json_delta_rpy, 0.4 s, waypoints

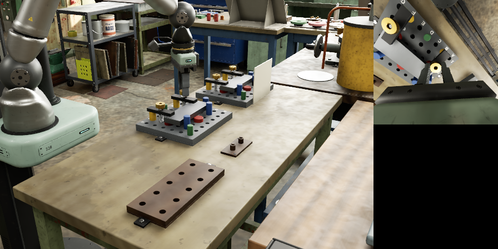R 395 304 80, 0 0 -100, -77 64 0, 26. Base. Camera 1055 -666 483, -51 76 -40, 83 55 -2

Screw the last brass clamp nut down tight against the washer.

{"arm": {"position": {"x": -0.3, "y": 0.0, "z": 0.2}, "rotation": {"roll": 0.0, "pitch": 0.0, "yaw": 0.2}, "grip": 0.33}, "base": {"forward": 0.3, "left": -0.6, "turn_left": 0.0}}
